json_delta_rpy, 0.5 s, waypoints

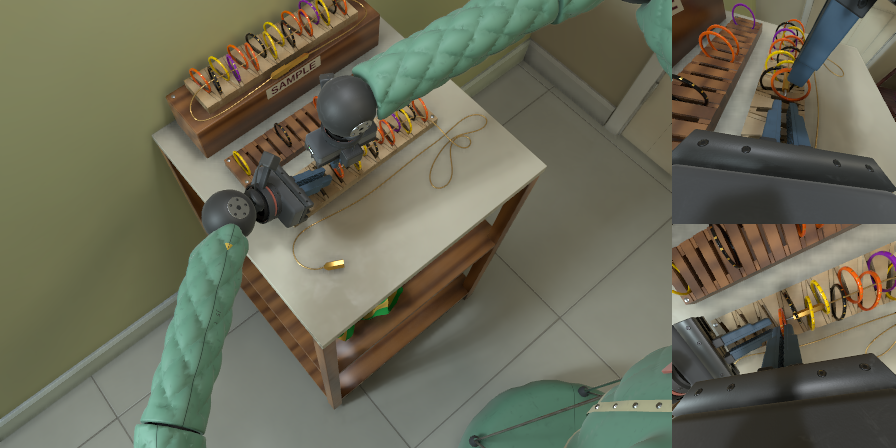R 764 65 79, 18 -4 -98, -21 -98 0, 3. L 774 96 37, -5 -90 -42, -100 5 0, 10. Camera 337 422 1017, 32 -26 -91, -67 -74 -2

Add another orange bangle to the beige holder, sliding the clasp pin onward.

{"right": {"position": {"x": 0.4, "y": -0.5, "z": -13.7}, "rotation": {"roll": -0.1, "pitch": 0.0, "yaw": -0.1}, "grip": 0.00}, "left": {"position": {"x": 0.2, "y": -0.1, "z": 0.0}}}
